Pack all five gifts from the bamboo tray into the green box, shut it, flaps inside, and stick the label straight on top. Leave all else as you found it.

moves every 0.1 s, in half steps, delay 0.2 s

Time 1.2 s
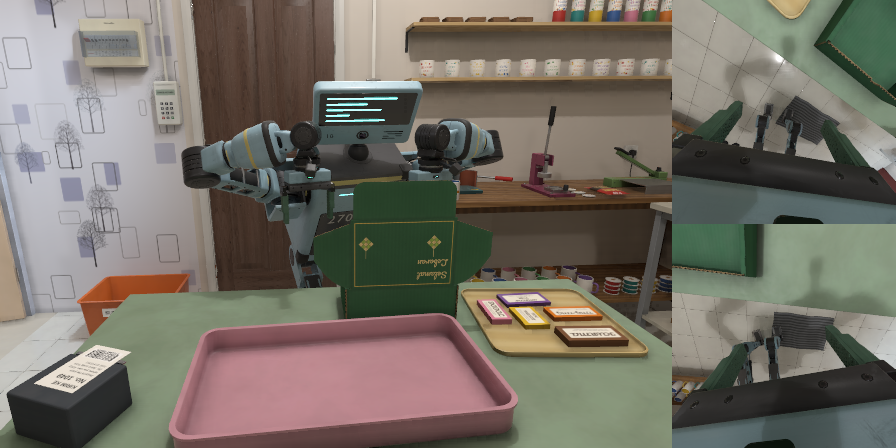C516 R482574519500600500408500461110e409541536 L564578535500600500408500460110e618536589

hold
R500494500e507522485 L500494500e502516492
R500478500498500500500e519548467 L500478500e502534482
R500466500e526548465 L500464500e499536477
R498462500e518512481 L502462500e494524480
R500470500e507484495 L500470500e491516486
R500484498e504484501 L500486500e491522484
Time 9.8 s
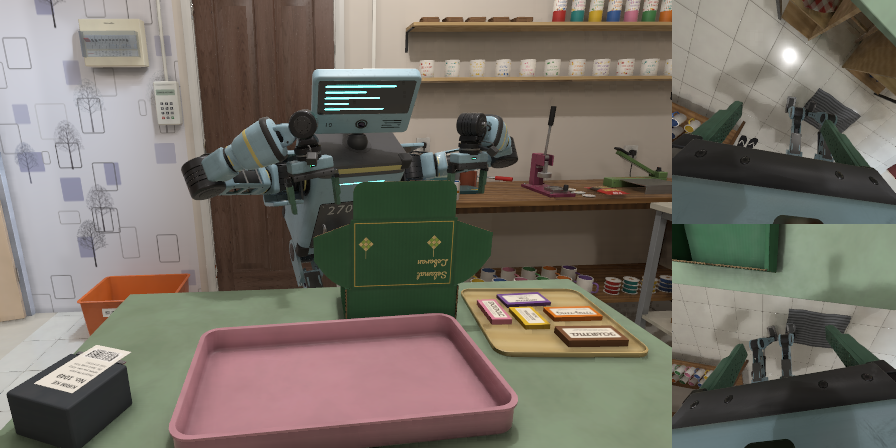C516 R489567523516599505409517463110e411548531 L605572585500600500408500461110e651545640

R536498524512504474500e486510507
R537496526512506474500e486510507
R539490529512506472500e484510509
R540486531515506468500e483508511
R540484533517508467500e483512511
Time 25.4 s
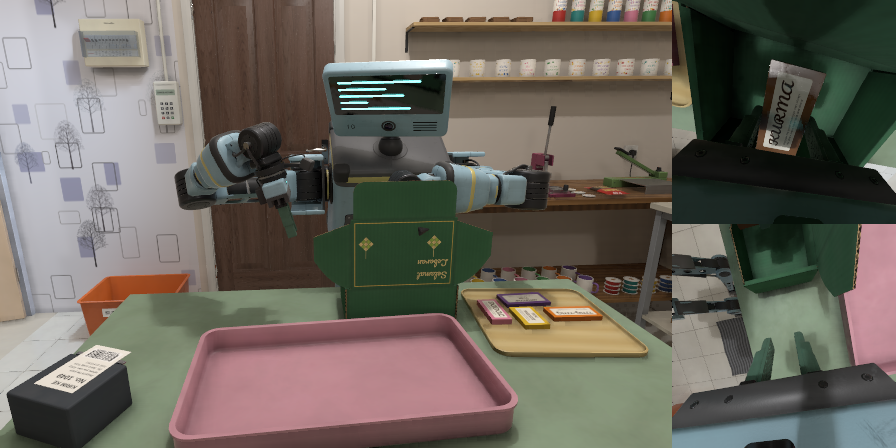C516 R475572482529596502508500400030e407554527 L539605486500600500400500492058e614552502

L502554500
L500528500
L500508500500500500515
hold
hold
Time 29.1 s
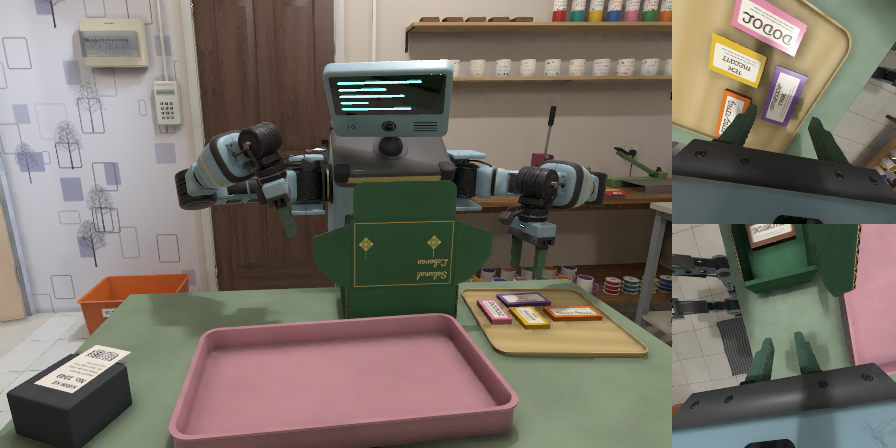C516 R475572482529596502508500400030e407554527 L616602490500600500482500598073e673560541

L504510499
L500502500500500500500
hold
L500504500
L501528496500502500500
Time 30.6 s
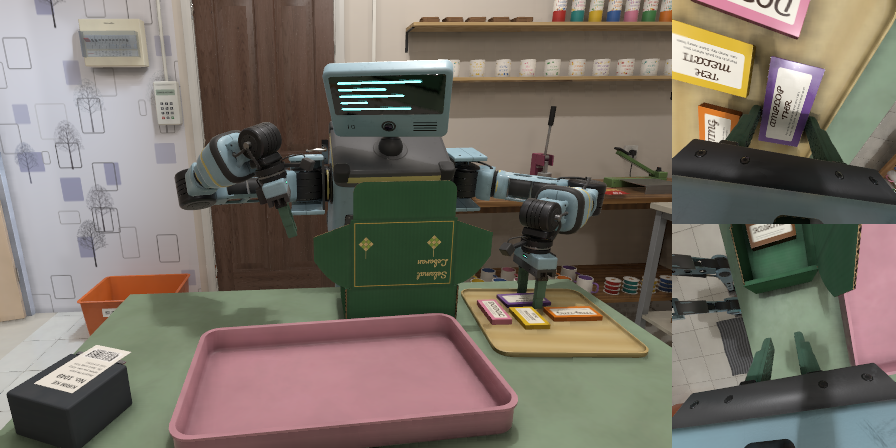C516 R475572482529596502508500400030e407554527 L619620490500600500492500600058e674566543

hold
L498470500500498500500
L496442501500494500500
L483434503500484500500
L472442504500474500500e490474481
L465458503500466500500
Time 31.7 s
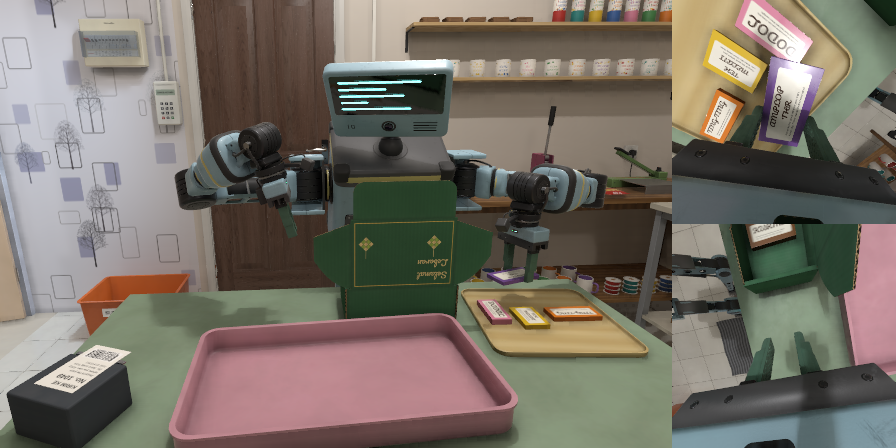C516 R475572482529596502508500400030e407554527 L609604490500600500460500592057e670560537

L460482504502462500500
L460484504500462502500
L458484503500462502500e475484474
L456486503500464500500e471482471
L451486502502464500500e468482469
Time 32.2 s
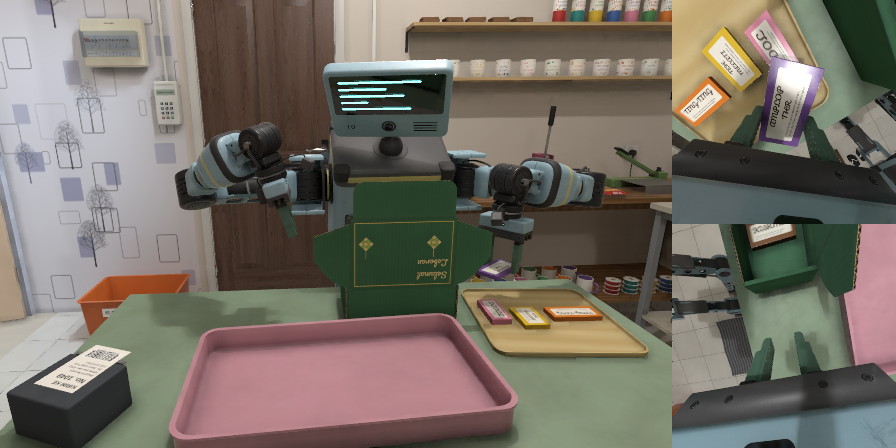C516 R475572482529596502508500400030e407554527 L599599491500600500431500572057e665558530

L447486501502464500500e462488465
L441486500500464500500e455488462
L435488498500462500500e451488461
L423490496500462500500e440488456
L413492494500464502500e432484457
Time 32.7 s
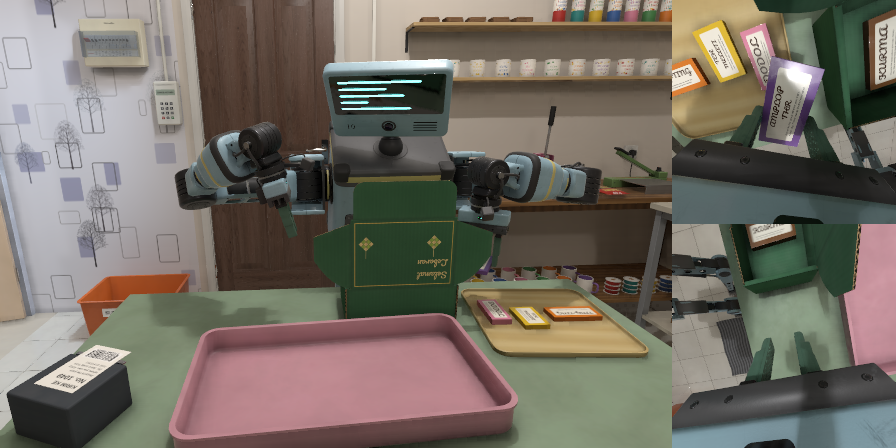C516 R476572482529596502508500400030e407554527 L585595491500600500411500545057e655553521

L402496491500466502500
L396500490502468500500
L392502489502470500500
L394502490500470500500
L404524490498474502500e413502475
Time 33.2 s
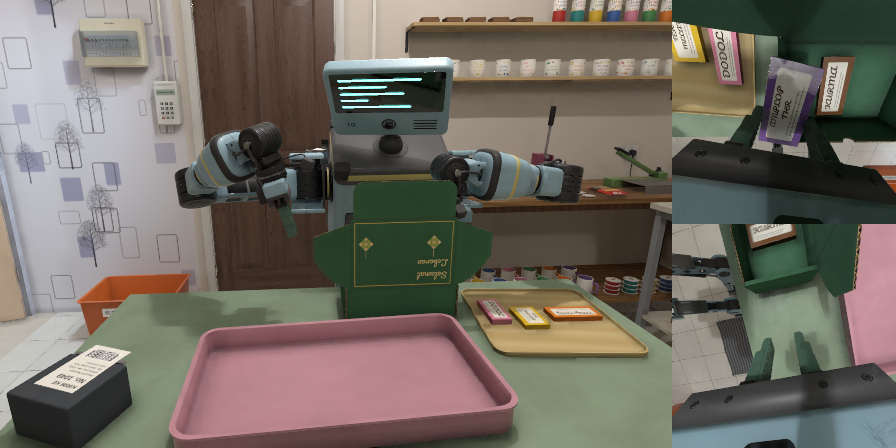C516 R475572482529596502508500400030e407553527 L561594489500600500401500513057e635550508

Re500502498 L422550492498478502500e430516483
L454578494500486502500e457534489
L484588497
L500582500
L502556500
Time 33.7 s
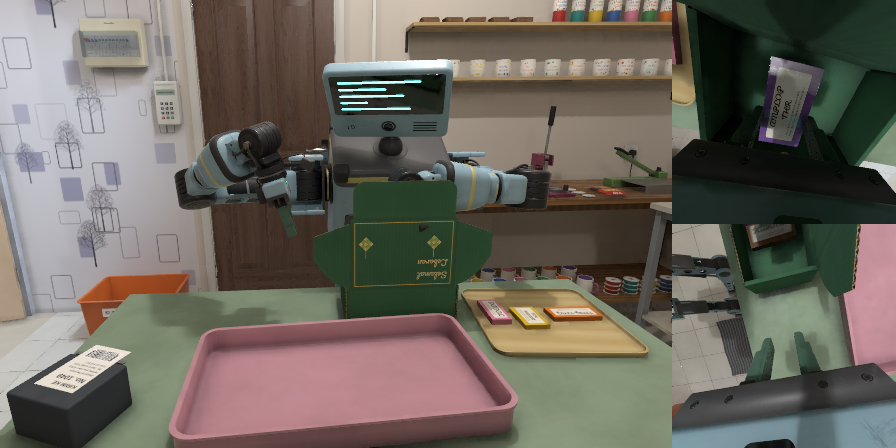C516 R475572482529596502508500400030e407554527 L539603487500600500400500491057e614553502

L500528500
L502510500500500498515
hold
L500500500
hold
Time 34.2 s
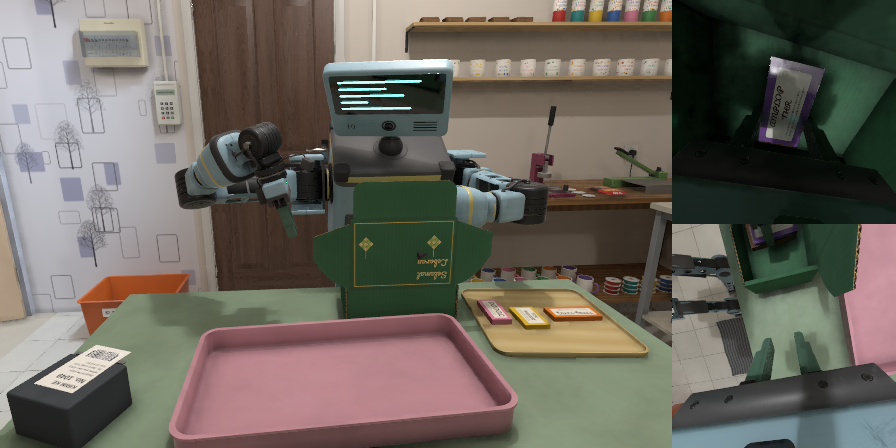C516 R475572482529596502508500400030e407554527 L539616487500600500400500491059e614560502

hold
hold
L500468500
L502434500
L510408500500502500500
L524406501500508500494e517444508
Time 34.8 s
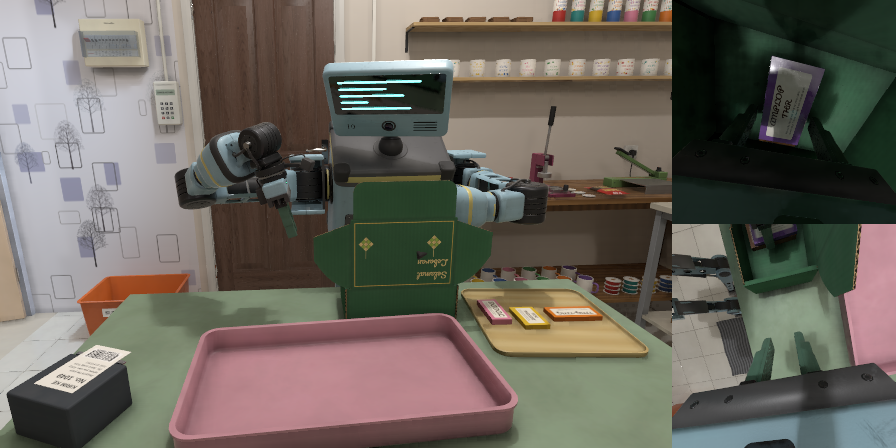C516 R475572482529596502508500400030e407554527 L539614487500600500400500491072e614559502

Re500500498 L557428502500518500500
L587460502500528500500
L608488503500534500500e600502530
Re500498500 L613494499498536500500
L611502499500538500500
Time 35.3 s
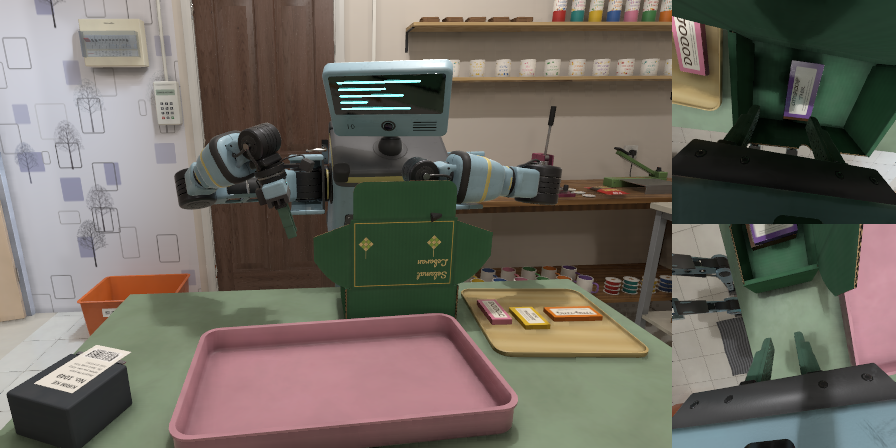C516 R475572482529596503508500400030e407554527 L550594487500600500400500504066e624550504

L605506498500538498500
L598502492500538498500e576508545
L592506489500538498500e566504545
L585506485500538500500
L579508484500538500500
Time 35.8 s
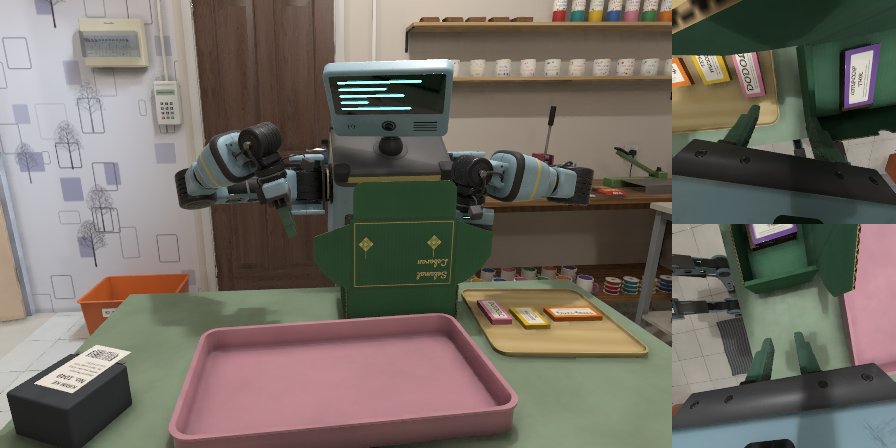C516 R476572482529596502508500400030e407554527 L578594487500600500407500538066e649552516

L574510481498538500500
L570508478498538500500
L568508480500540498500
L568510478500540498500
L568510478498538500500
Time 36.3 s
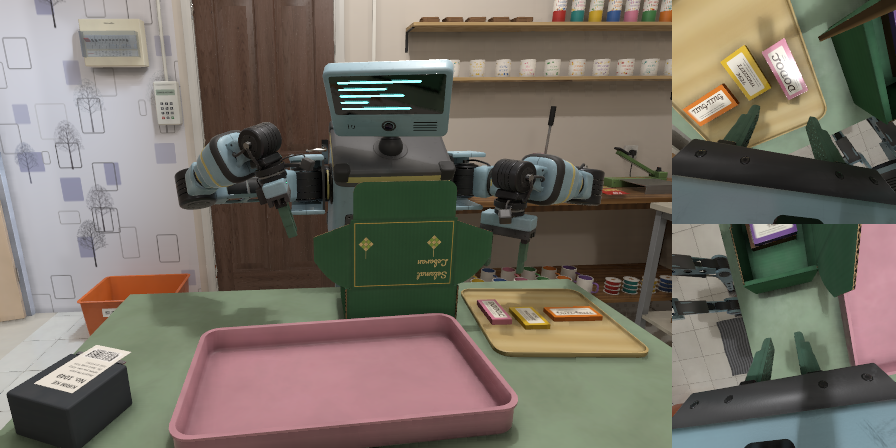C516 R475572482529596502508500400030e407554527 L600596483499600500426500568066e662556527

L566510477498538500500e523500527
L566510477498538500500
L566508477498538500500
L566508477498538500500
L566510477500540500500
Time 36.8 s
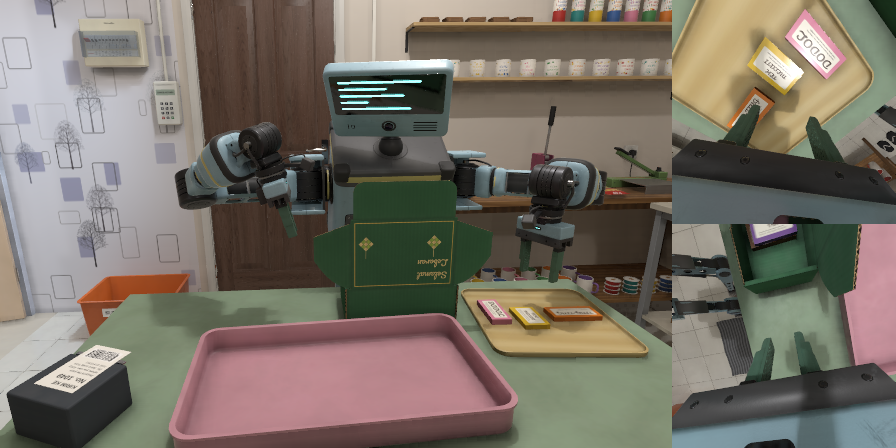C516 R475572482529596502508500400030e407554527 L618599477500600500455500589066e668557534

L566514477500540498500
L564518479498536498500
L546532485498526500500
L526542491498516500500
L511530496
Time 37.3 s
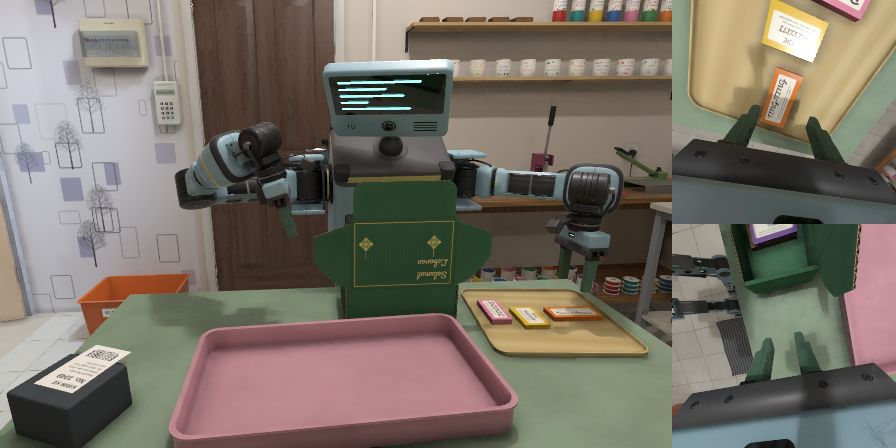C516 R475572482529596502508500400030e407554527 L636602472500600500489500599066e671559539

hold
L500500500500500500500
hold
L498504500
L486524499e497502495
L476548499500502500500e495510493
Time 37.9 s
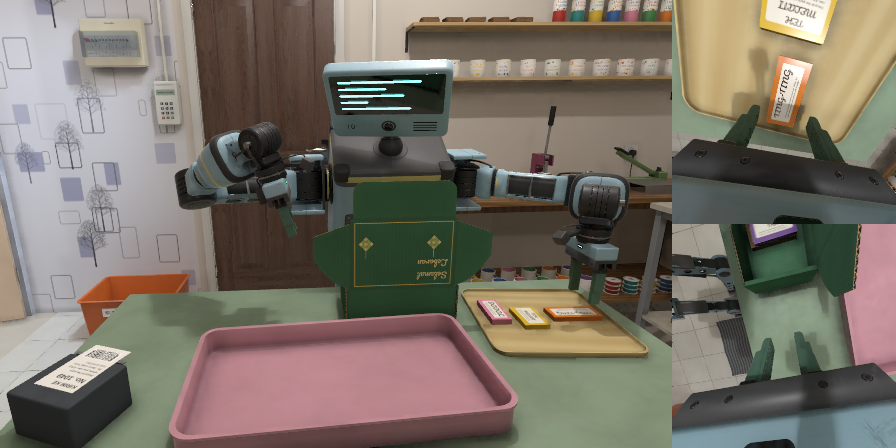C516 R475572482529596502508500400030e407554527 L639608470500600500496500600066e672562540

L482558500
L492552500
L498530500
L500510500
hold
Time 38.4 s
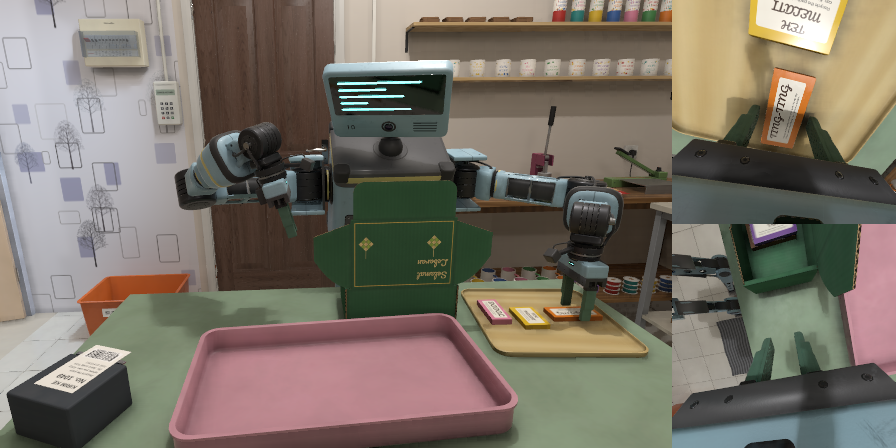C516 R475572482529596502508500400030e407554527 L636619470500600500497500600066e671565539

L500502500500500500479
hold
hold
hold
hold
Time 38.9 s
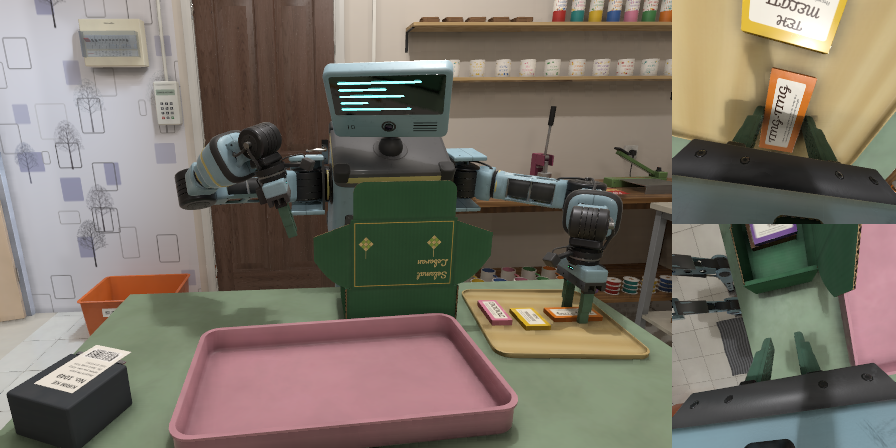C516 R475572482529596502508500400030e407554527 L636620470500600500497500600050e671565539

hold
L498470502500498500500
L491440502500494500500
L475430511500484500500
L457440521500472500500
L449458526500466500500
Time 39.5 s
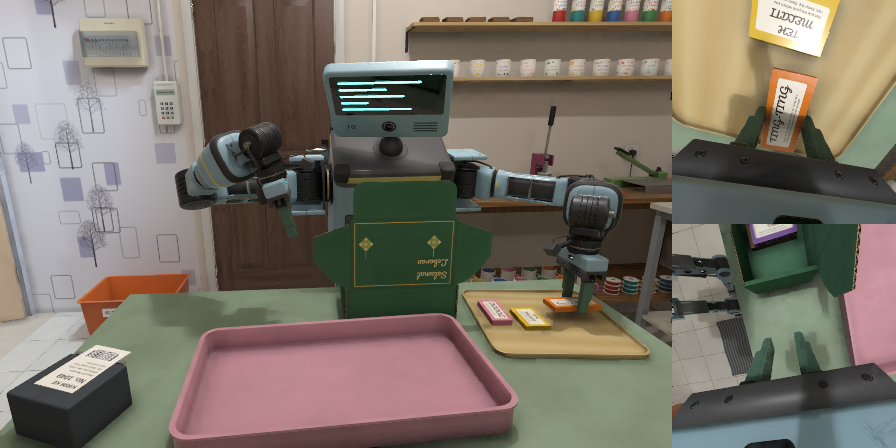C516 R476572482529596502508500400030e407554527 L634612471500600500494500600049e671563539

L445474527502464500500e494484491
L443484527502462500500
L444484525502462500500
L443482527502462500500
L445482527502462500500
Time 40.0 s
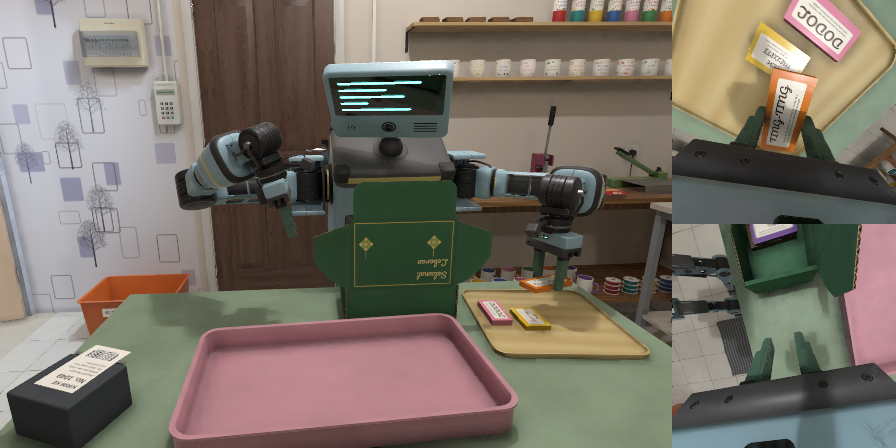C516 R475572482529596502508500400030e407554527 L620603477500600500462501592049e670559536

L445484527500462500500
L443484527500462502500
L441484526502462502500
L442484524502462500500
L440486522502462500500
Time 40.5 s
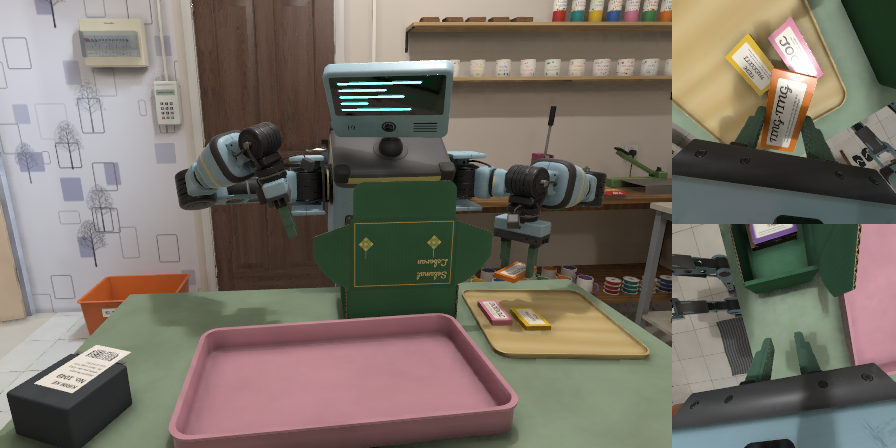C516 R475572482529596502508500400030e407554527 L605599484500600499432500573049e666558531

L434486521500462500500e468482469
L429488518500462500500
L423488514502462500500
L415490506502462500500
L406492500500462500500
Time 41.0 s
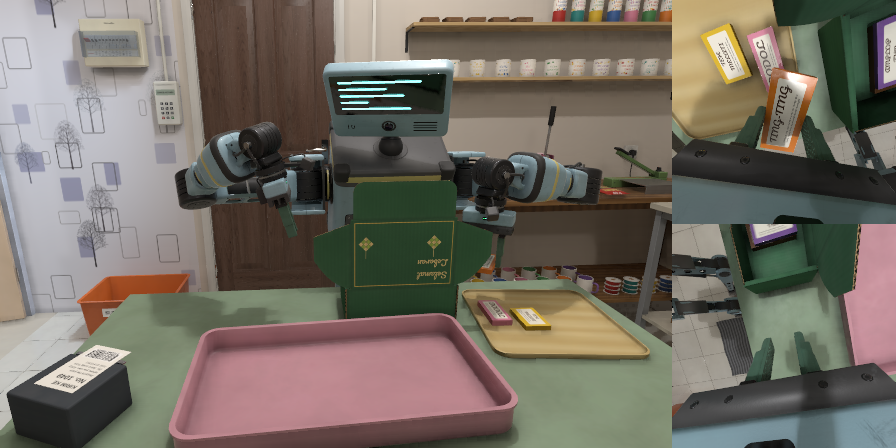C516 R475572482529596502508500400030e407554527 L587595490500600500411501545049e657554522

L399496495500464502500e420484452
L394496490500466502500e410486454
L393498485500468500500e404484459
L393502483500468500500
L397514482500470502500
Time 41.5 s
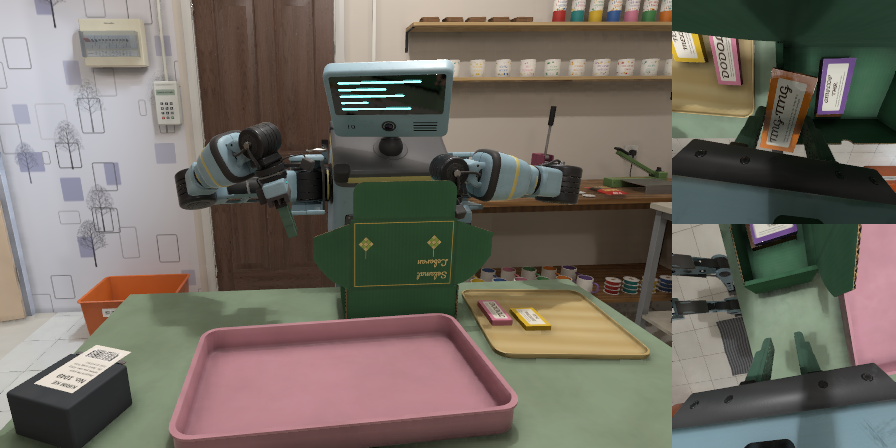C516 R475572482529596502508500400030e407554527 L560593488500600500401500513049e637551509

L409534485500474502500
L443564490500484502500
L477586495500494502500
L497578497e498536498
L500556500500500500500
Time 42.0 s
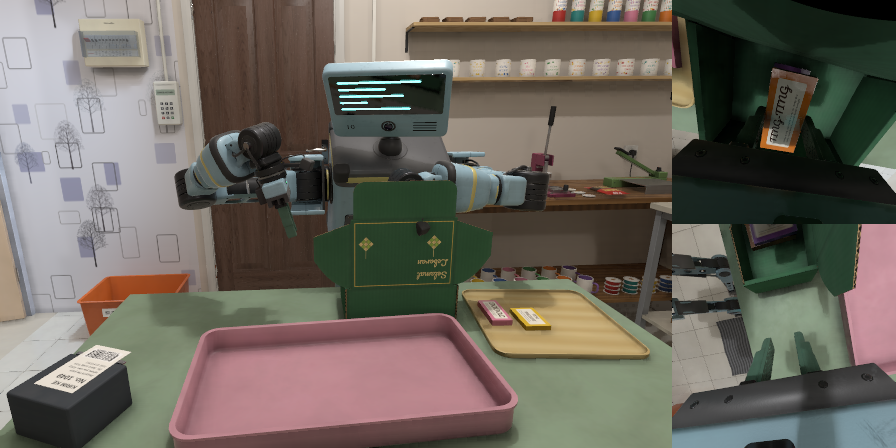C516 R475572482529596502508500400030e407554527 L539603484500600500400500491049e614553502

L500528500
L500512502500500500515
hold
hold
hold
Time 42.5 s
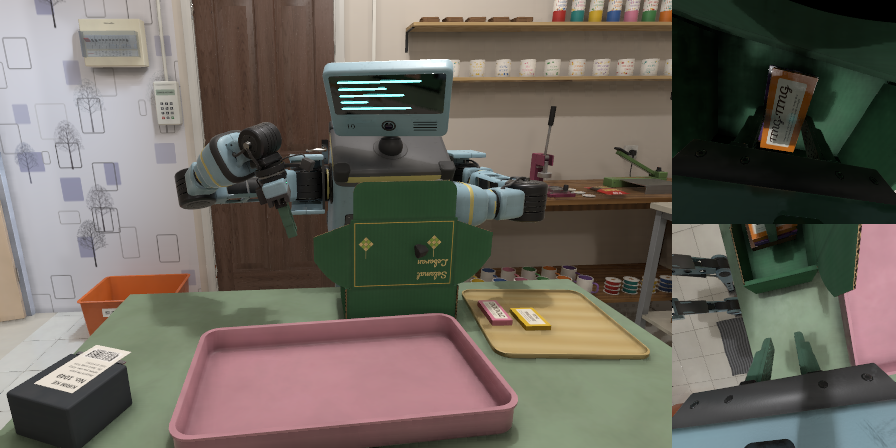C516 R475572482529596502508500400030e407554527 L538614484500600500400500491058e614559502

hold
hold
L500468498
L504434499500500500537
L516412503500504500500
L535412508500510500500
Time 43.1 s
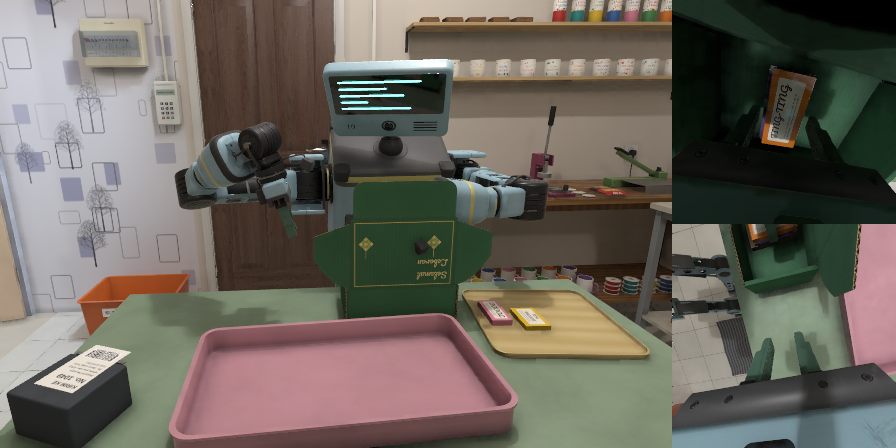C516 R475572482529596502508500400030e407554527 L539609484500600500400500491064e614558502

L567438510500520500500
L597472515500528500500e589490523
Re502500502 L609494517500530500500e602500532
L611500517500532500500e602506540
L606498512500534500500
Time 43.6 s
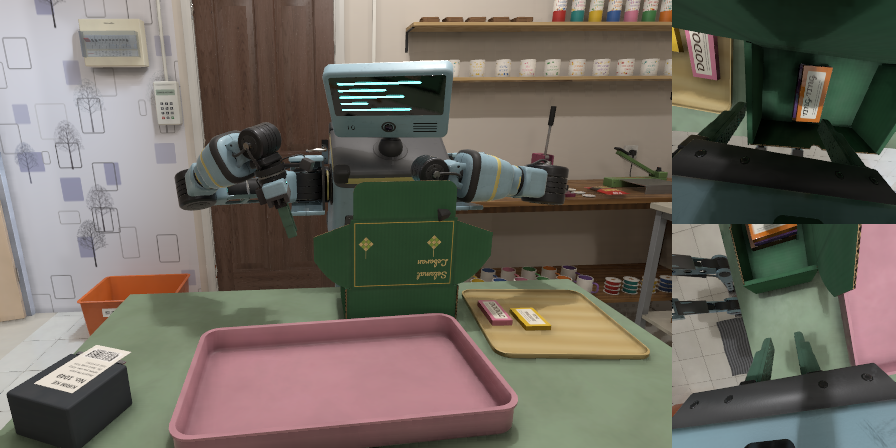C516 R475572482529596502508500400030e407554527 L555594487500600500400500507101e626550505

L601506507500536498500
L586506498500538498500
L571506493500538498500
L560506486500538500500
L551506480500538500500
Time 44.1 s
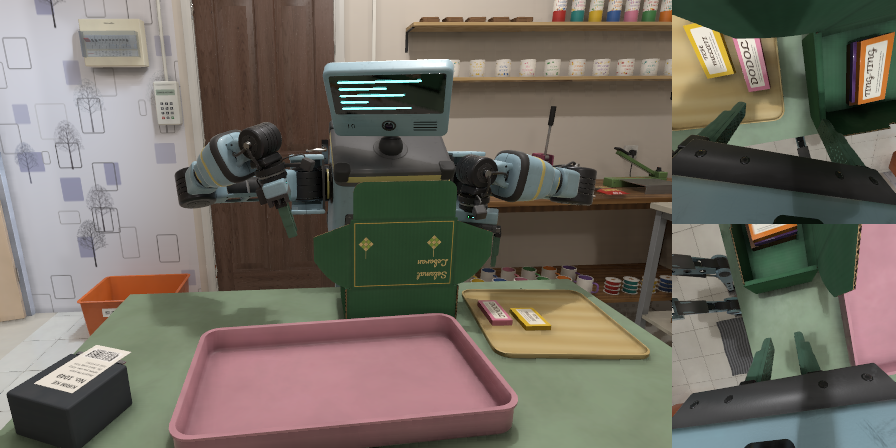C516 R476572482529596502508500400030e407553527 L581594489500600500408500540101e650553517

L544508477498538500500
L540510474498538498500e516502514
L536508473500538498500e512500511
L531508470500538500500e509502508
L529508469498538500500
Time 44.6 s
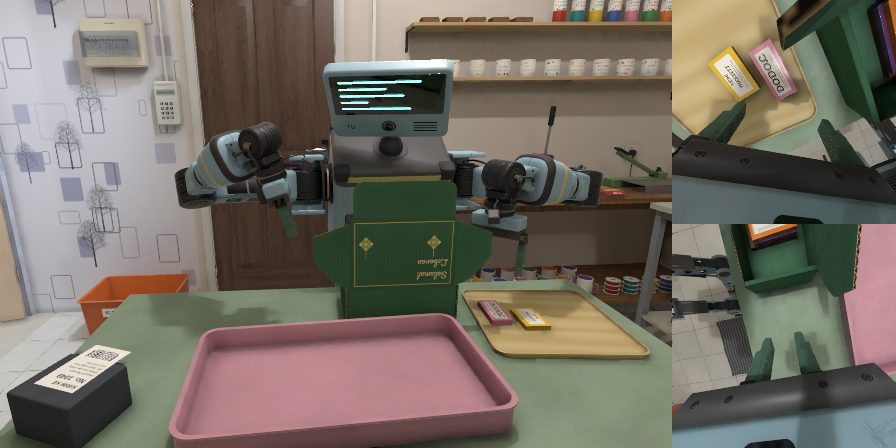C516 R475572482529596502508500400030e407553527 L594596484500600500428500569101e658556523

L527510469498538500500
L525510469500538500500
L525510469498538500500
L527510469498540500500
L527510469498540500500
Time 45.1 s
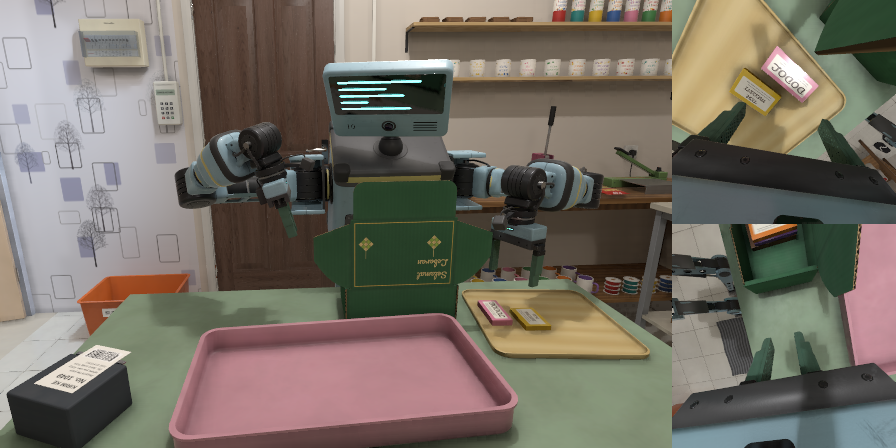C516 R475572482529596502508500400030e407553527 L602599476500600500457500590101e660557524

L527512467500538500500
L525518470500536500500
L517532477498528500500
L511542486498516500500
L506530493
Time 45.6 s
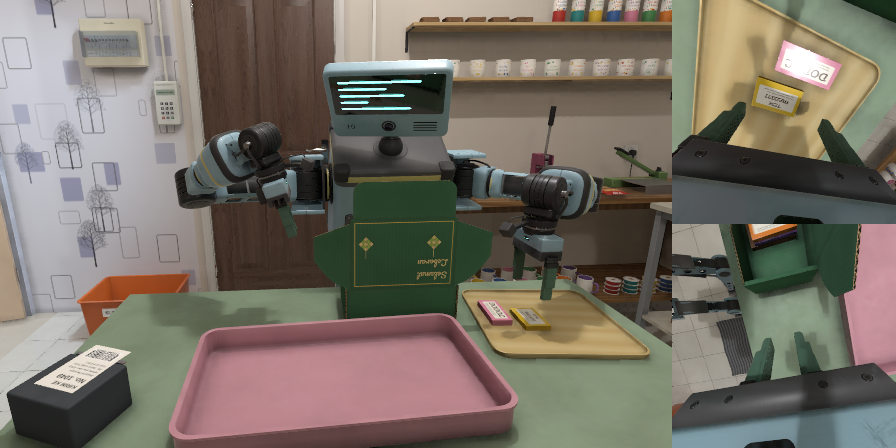C516 R475572482529596502508500400030e407553527 L609603468500600500490500600101e660559524

L502510498500502500500
hold
hold
L499526494500502500500e500502500
L500552490500504500500
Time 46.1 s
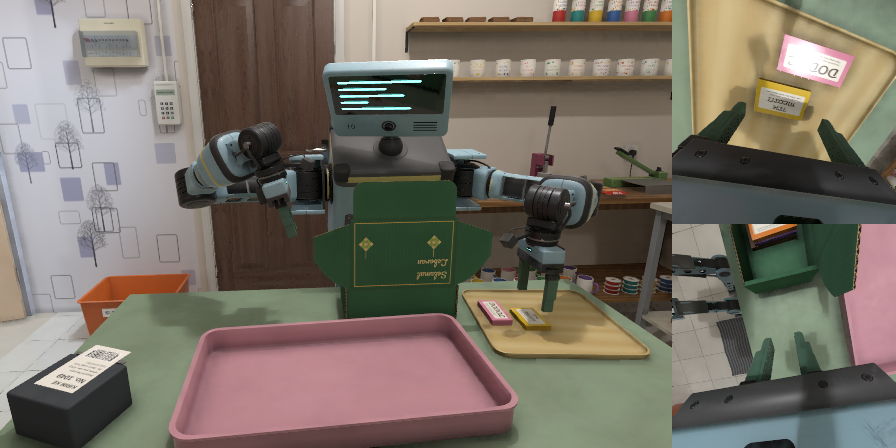C516 R475572482529596502508500400030e407553527 L610608466500600500496500600101e660562524

L500560492
L499550496
L500530500
hold
hold
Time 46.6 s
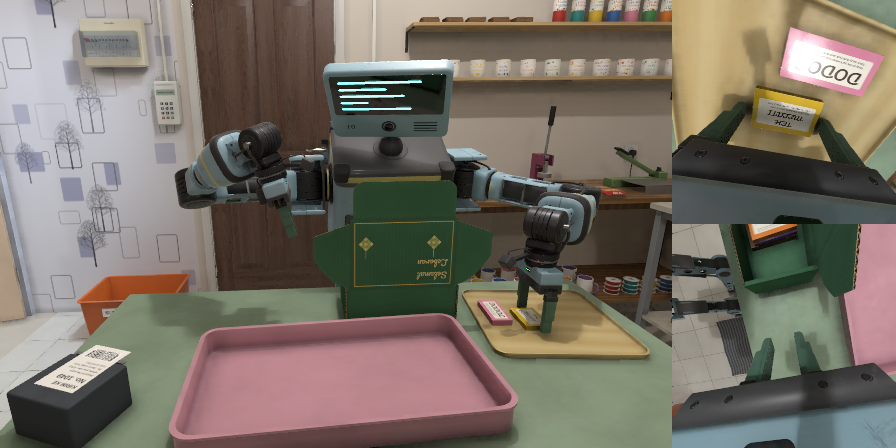C516 R475572482529596502508500400030e407554527 L610620465500600500497500600101e659566524

L500500500500500500479
hold
hold
hold
hold
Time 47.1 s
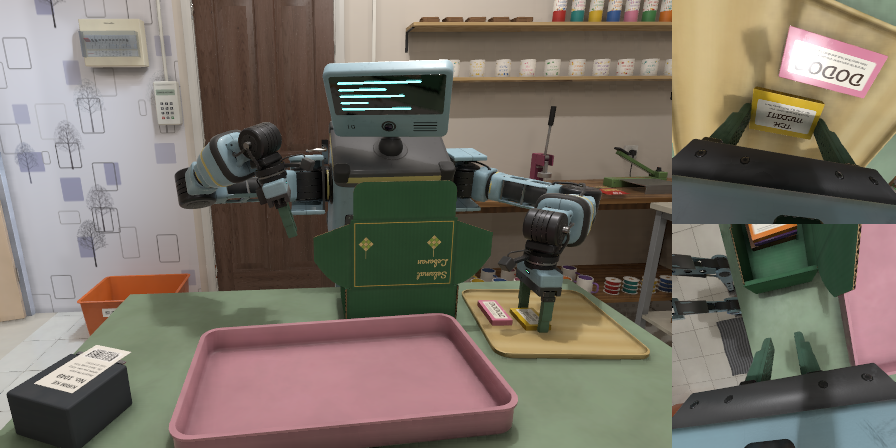C516 R475572482529596502508500400030e407553527 L610620465500600500497500600084e659567524

L500500500500500500496
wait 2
L500470502
L497440505500496500500
L489432514500482500500
L481444523500472500500
L475458530500466500500
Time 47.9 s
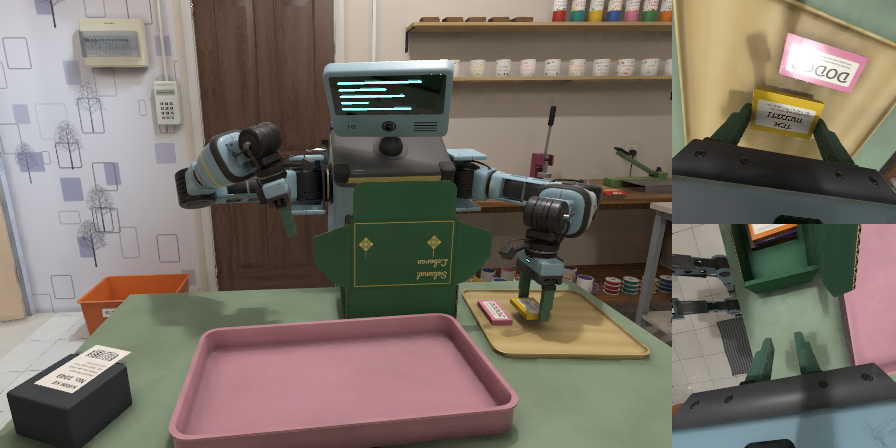C516 R475572482529596502508500400030e407554527 L609612466500600500495500600083e659564524

L475472531502464500500e500482500
L475482531502462500500
L475484531502462500500
L474486533502462500500
L475484531500464500500
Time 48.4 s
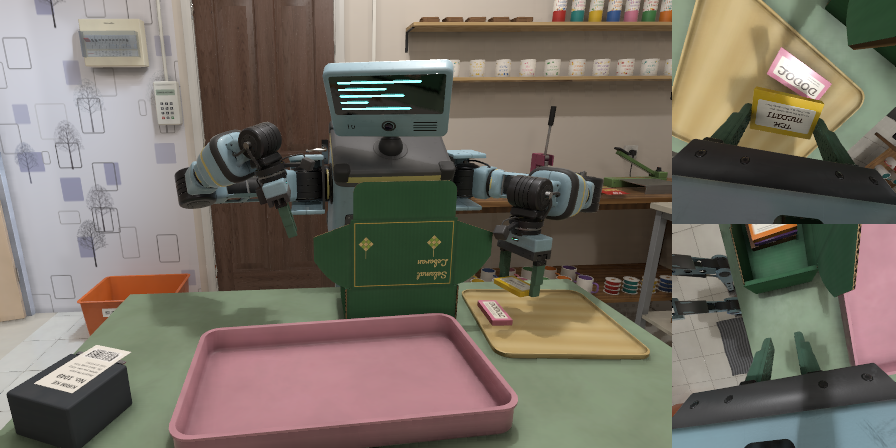C516 R475572482529596502508500400030e407553527 L603603473500600500462500593083e660559524

L475484531500464500500
L473484531502462500500
L469484530502462500500
L467484528500464500500
L466486525500464500500e486482489
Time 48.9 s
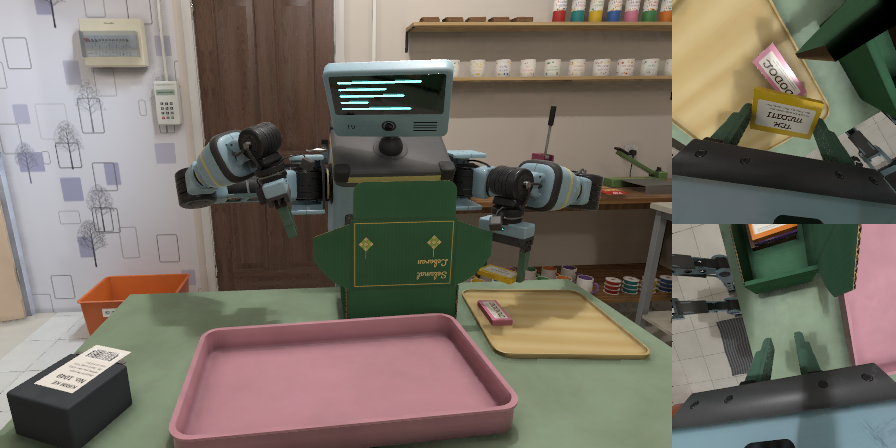C516 R475572482529596502508500400030e407553527 L595599482500600500433500574083e659558524

L460488524502462500500
L455488521502462500500
L449488518502464500500
L440488514500464500500
L429490507500464500500
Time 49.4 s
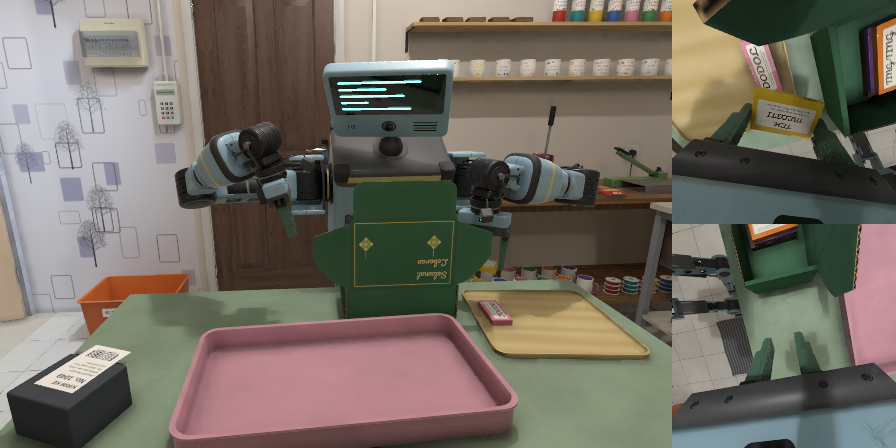C516 R475572482529596502508500400030e407553527 L584595488500600500412500547083e654554520

L415494498502464502500
L404498492502466502500
L395500486500468500500e405486457
L393500483500468500500e401484465
Re500500500 L395506484500468500500e402490471
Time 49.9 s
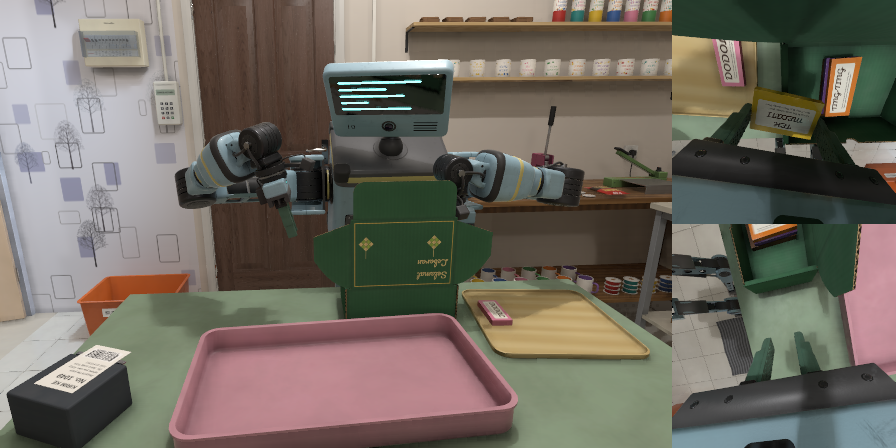C516 R476572482529596502508500400030e407553527 L562594488500600500401500515083e638552510

L403516485500472502500
L433552490500482502500
L467574493498490502500
L490576498
L500554500
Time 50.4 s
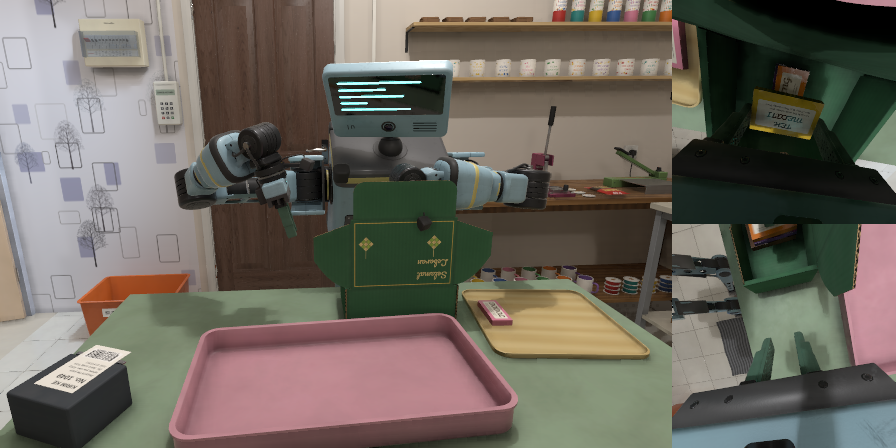C516 R475572482529596502508500400030e407554527 L539601484500600500400500492083e614552502

L500530500
L500510500500500500516
hold
hold
hold
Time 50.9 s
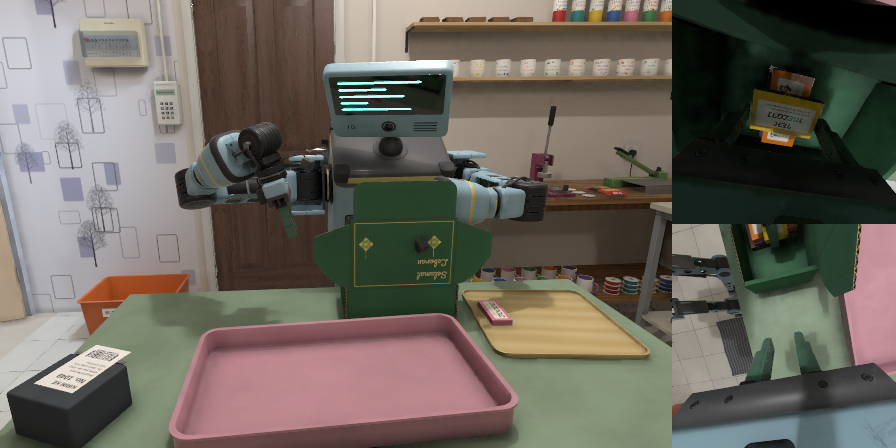C516 R475572482529596502508500400030e407554527 L539611484500600500400500491097e614559501

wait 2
L500470500
L506438499500500500460e502458502
L526420502498500500460
L550426505496500499460
L579452505494502499474
